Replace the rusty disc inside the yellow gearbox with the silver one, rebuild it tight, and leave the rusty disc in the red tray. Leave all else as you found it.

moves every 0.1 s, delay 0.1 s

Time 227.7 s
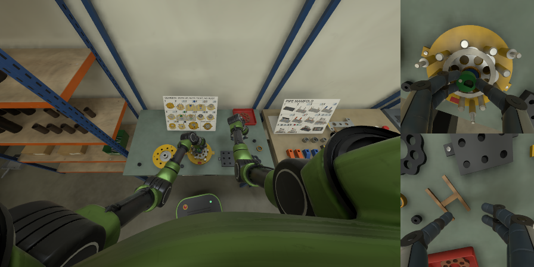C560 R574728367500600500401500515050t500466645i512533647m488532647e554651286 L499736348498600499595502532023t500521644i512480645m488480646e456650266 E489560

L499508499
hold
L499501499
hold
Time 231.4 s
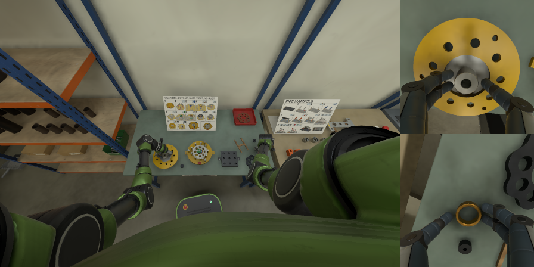C560 R622748356500600500415500447050t500466645i512533647m488532647e569651281 L436738338500600500600500501047t500533646i512469646m488469647e438653259 E489560

Rt500505500i500495500m500495500 Lm500505500
Rt500505500i500495500m500495500 Lt500495500i500505500
Rt500505500i500495500m500495500 Lt500495500i500505500m500505500
Rt500505500i500495500m500495500 Lt500495500i500504500m500505500
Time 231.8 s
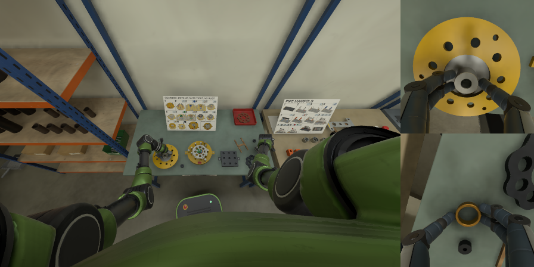C560 R622748356500600500415500447040t500471645i512528647m488528647e569651281 L436739338500600500600500501036t500527646i512473646m488473646e438653259 E489560

Rt500502500i500495500m500499500 Lt500495500i500505500m500505500
Rt500507498i500495499m500495499 Lt500498500i500501500m500501500
Rt500521492i500484495m500484495 Lt500485495i500511497m500510497
Rt500533484i500475490m500474490 Lt500472487i500521492m500521492
Rt500535483i500472489m500471489 Lt500464480i500529488m500528488
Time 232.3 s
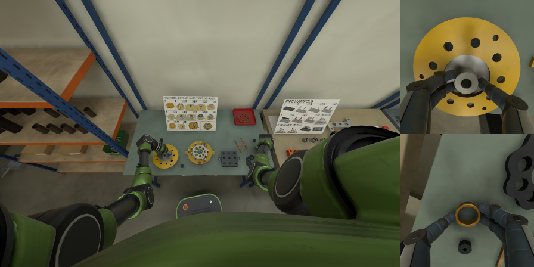C560 R622748356500600500415500447035t500474645i512526647m488526647e569651281 L436739338500600500600500501032t500524646i512475646m488476647e438653259 E489560

Ri500471488m500470488 Lt500466482i500528489
Ri500470488 Li500529489m500528489
Rt500532485
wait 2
R499499499
